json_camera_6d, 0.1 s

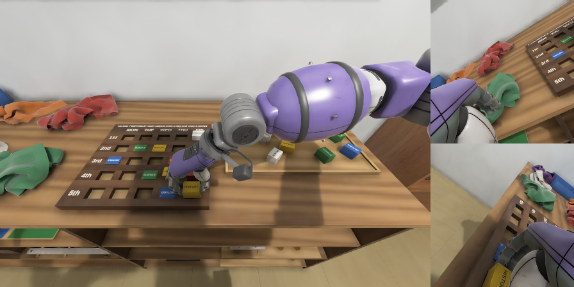R -60 110 388, 0 71 70, -100 0 1, 37, tips 15 20 124, 24 72 125, 6 72 125, -10 42 56. L -499 139 158, 0 72 70, 18 69 -71, 96, tips 15 12 123, 21 -106 124, 4 -106 125, -13 -107 122. Base. Head -10 44. Camera 1203, 0 -72 -70
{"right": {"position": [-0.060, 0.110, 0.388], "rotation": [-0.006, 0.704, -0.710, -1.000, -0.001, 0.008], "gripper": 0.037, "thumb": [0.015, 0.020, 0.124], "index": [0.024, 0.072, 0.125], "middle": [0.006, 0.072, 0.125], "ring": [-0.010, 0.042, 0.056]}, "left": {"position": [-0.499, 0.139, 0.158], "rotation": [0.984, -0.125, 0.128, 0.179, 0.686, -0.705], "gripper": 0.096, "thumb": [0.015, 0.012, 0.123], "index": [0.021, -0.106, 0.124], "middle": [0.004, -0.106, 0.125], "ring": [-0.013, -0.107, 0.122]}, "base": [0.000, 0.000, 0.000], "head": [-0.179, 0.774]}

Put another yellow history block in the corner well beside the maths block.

{"right": {"position": [-0.060, 0.114, 0.392], "rotation": [-0.006, 0.704, -0.710, -1.000, -0.001, 0.007], "gripper": 0.023, "thumb": [0.016, 0.034, 0.121], "index": [0.023, 0.063, 0.124], "middle": [0.006, 0.066, 0.123], "ring": [-0.010, 0.042, 0.056]}, "left": {"position": [-0.499, 0.139, 0.158], "rotation": [0.984, -0.125, 0.127, 0.179, 0.686, -0.705], "gripper": 0.096, "thumb": [0.015, 0.012, 0.123], "index": [0.021, -0.106, 0.124], "middle": [0.004, -0.106, 0.125], "ring": [-0.013, -0.107, 0.122]}, "base": [0.000, 0.000, 0.000], "head": [-0.178, 0.774]}
